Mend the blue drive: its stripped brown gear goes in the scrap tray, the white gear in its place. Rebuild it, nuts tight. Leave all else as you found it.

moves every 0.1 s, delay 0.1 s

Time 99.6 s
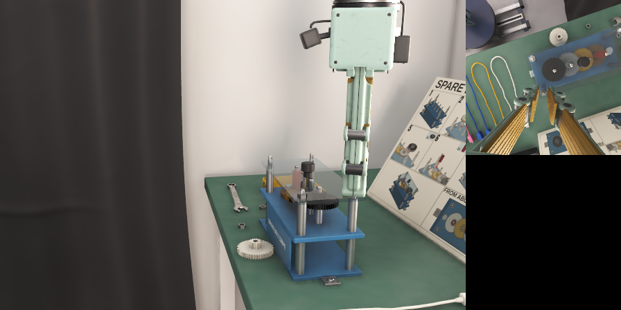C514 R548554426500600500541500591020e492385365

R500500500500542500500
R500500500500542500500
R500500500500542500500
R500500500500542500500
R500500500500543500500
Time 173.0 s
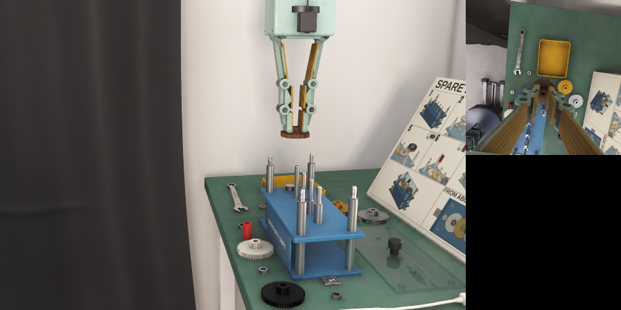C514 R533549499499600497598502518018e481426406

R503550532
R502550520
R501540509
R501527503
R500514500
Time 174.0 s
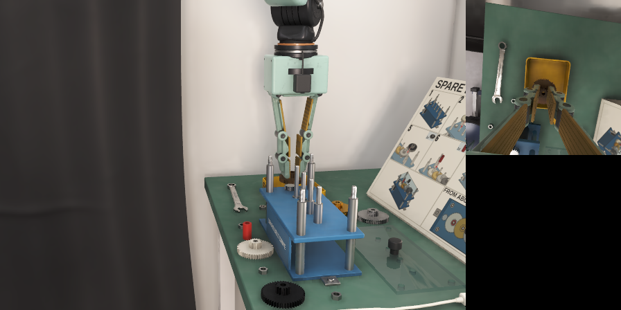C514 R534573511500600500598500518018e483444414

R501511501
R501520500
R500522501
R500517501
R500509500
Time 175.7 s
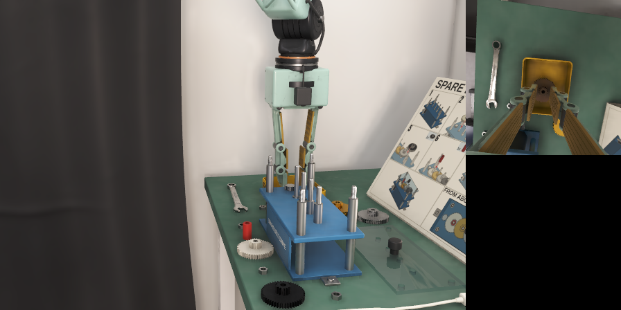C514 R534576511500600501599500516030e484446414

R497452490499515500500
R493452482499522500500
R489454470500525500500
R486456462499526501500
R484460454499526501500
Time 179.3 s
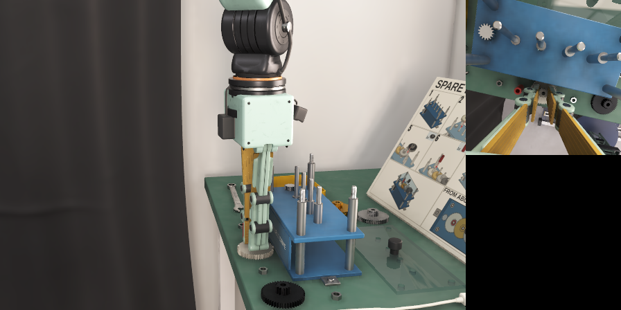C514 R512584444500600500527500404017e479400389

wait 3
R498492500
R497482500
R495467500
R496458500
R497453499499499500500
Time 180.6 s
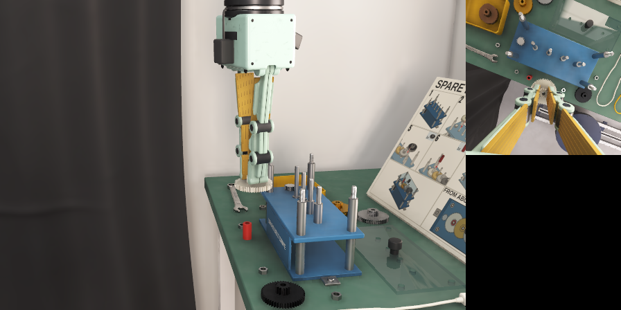C514 R512550445500600501553501415017e470380375

R527485525499458500500
R531495529499458500500
R531501529500458500500
R528502526501458499500
R522503520502460499500
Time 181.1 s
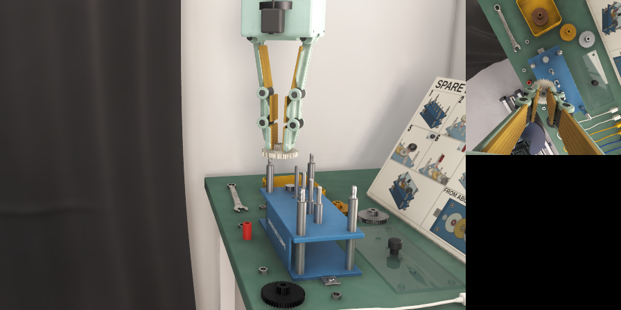C514 R525544458499600498597501474017e477389381

R515507515502465499500
R509513509502476499500
R504516503501489499500
R501514500
hold
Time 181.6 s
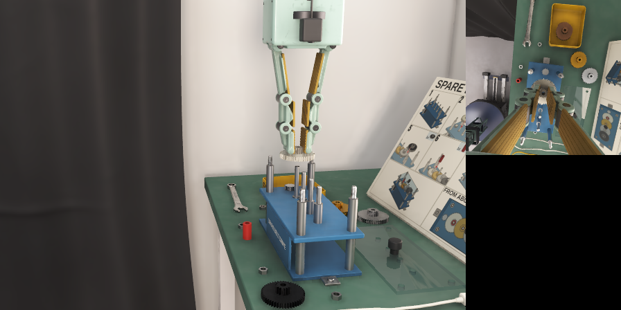C514 R531549464500600499598500518017e480395384

hold
hold
hold
R500502501
R500504501
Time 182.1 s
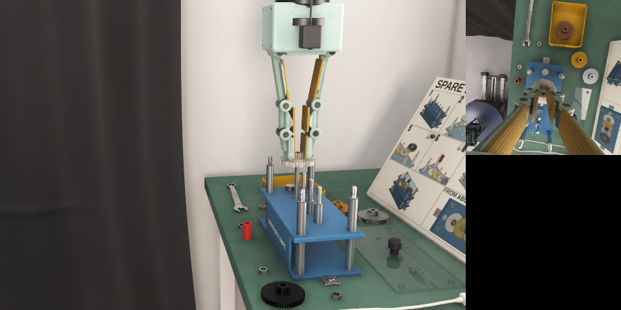C514 R531550464500600500598500518017e480395384

R500506500
R500506500
R500506500
R500506500
R500506500
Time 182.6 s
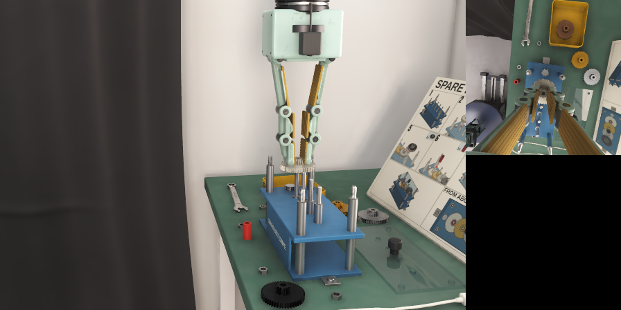C514 R531553464500600500598500518017e481396385

R500505500
R500505500
R500505500
R500506500
R500506500
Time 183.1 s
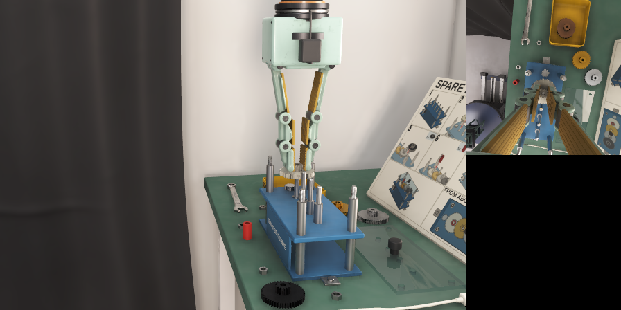C514 R531556464500600500598500518017e481398386

R500506500
R500505500
R500505500
R500505500
R500506500
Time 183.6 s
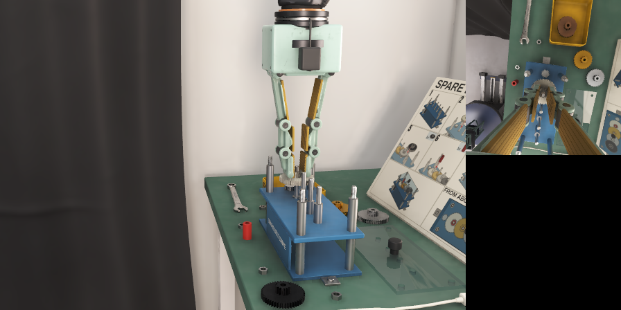C514 R531559464500600500598500518017e482399387

R500506500
R500506500
R500506500
R500506500
R500506500
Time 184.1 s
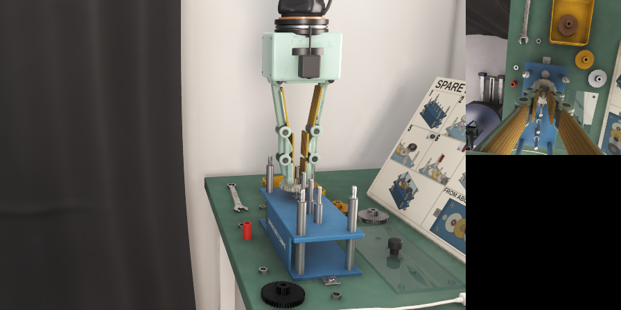C514 R531562464500600500598500518017e482401388

R500505500
R500505500
R500505500
R500506500
R500505500
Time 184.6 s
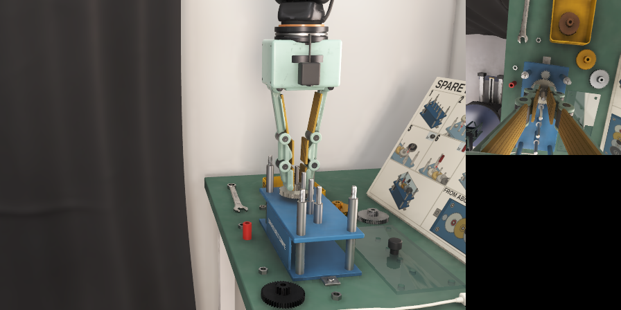C514 R531565464500600500598500518017e483402389

R500503500500500500512
hold
hold
hold
hold
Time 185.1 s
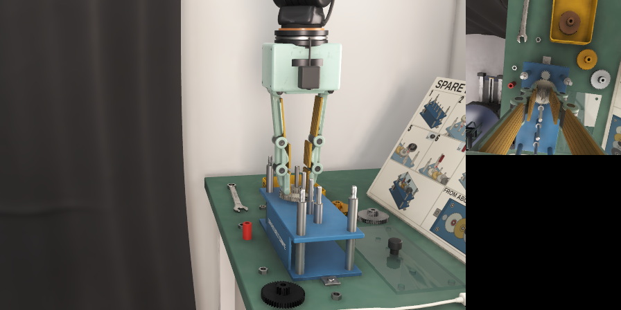C514 R531566464500600500598500518029e483403390

hold
R500492500
R500482500
R500468500
R500460500
R501457501
R503461504
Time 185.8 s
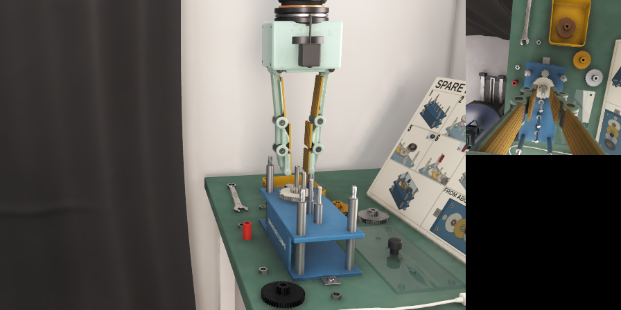C514 R531552464500600500598500518029e480394384

R510476511
R518489519
R528500530
R534506538
R537518541
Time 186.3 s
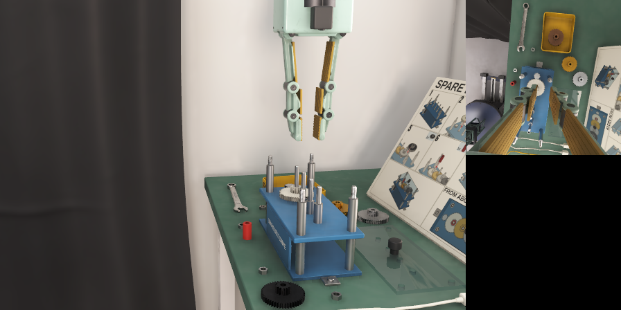C514 R539543473500600499598500518029e484403389

R537531540
R532543534
R525548527
R516551518503500498500
R509550509
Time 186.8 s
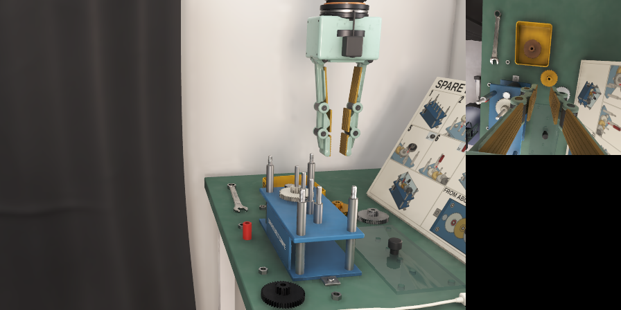C514 R554560491498600497598502518029e495433402

R503540503
R501528501
R500514500
R500505500
hold
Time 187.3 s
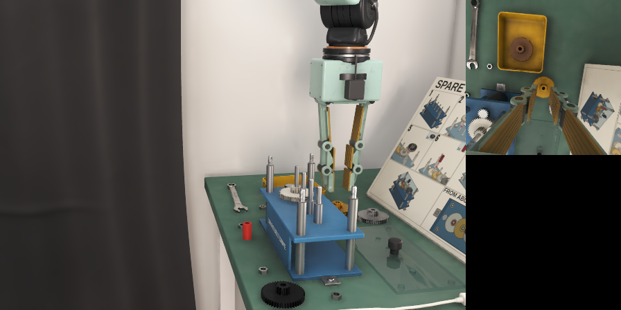C514 R556575492500600500598500518029e497439404

hold
R500509501
R500517501
R500522501
R500517500
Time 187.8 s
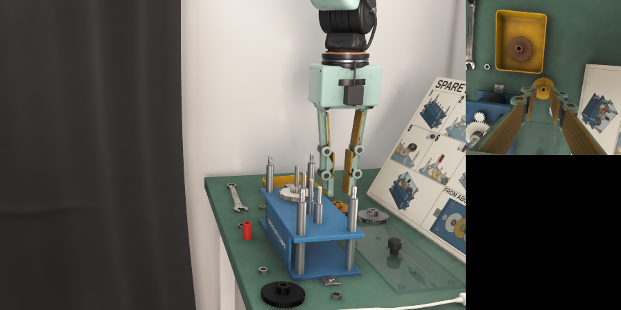C514 R556579492500600500598500518029e497442405

R500511500
R500506500
hold
R500500500
R500500500500500500471
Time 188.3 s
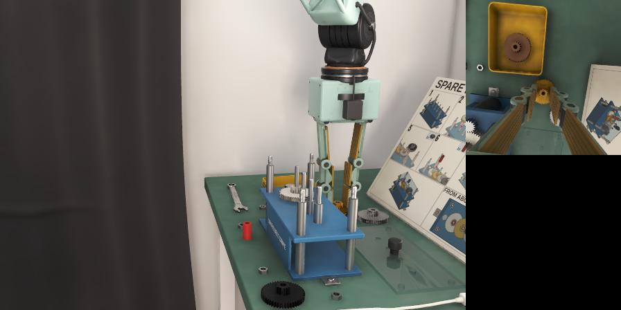C514 R556584492500600500598500518029e497444406

hold
hold
hold
hold
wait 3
R500492500
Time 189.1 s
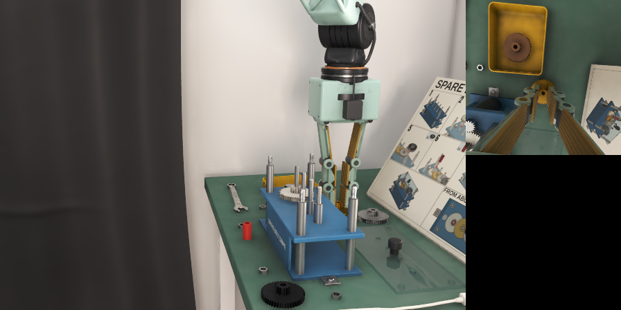C514 R556584492500600500598500518018e497444406

R500482500
R500467500
R500457500
R500451499
R499450498
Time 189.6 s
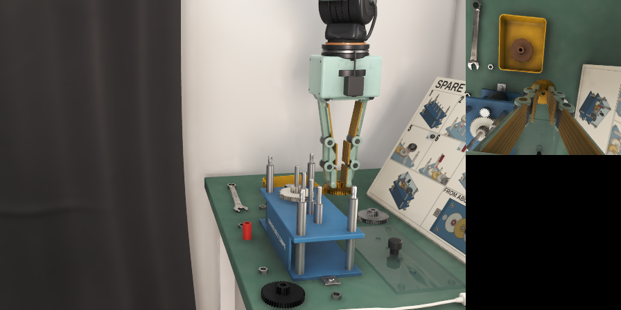C514 R556567492501600501598499518018e495434402

R494451490
R488452481
R481455470
R475460461
R471472454
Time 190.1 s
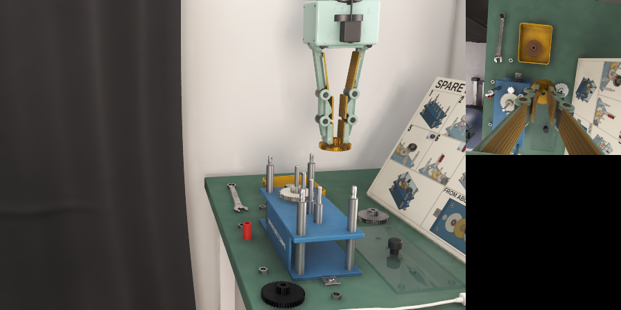C514 R549544481501600502598498518018e488408391

R469484450
R469503451
R471517454
R478523464
R485522475
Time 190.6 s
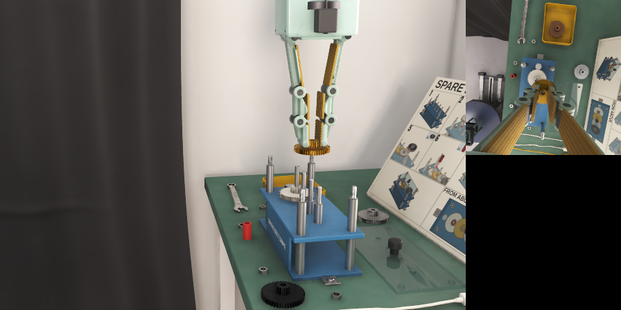C514 R534546457501600502598498518018e481389379

R492513487
R497506495
hold
hold
hold
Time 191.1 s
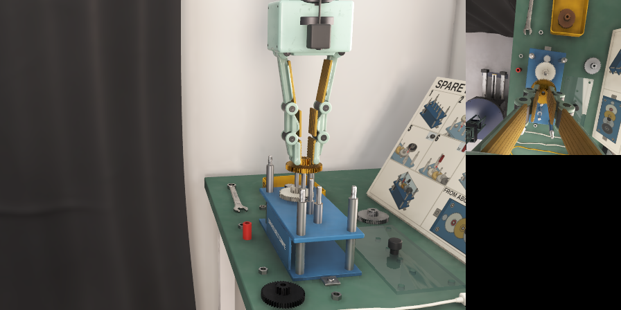C514 R533550454500600500598500518018e481390379

R500501500
R500504500
R500506500
R500505500
R500505500
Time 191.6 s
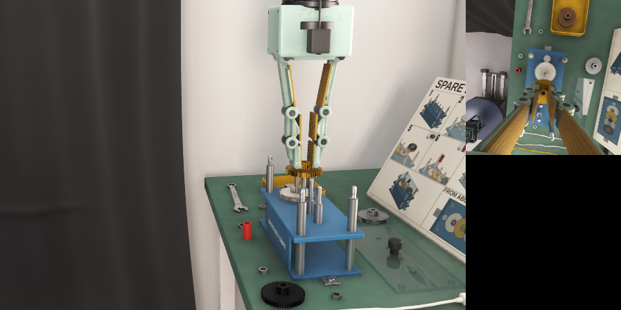C514 R533552454500600500598500518018e482391380

R500505500
R500506500
R499505500
R500505500
R500505500
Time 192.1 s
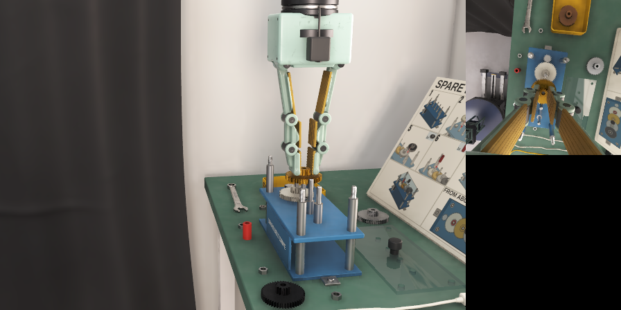C514 R533555454500600500598500518018e482392381

R500505500
R500505500
R500505500
R500505500
R500505500
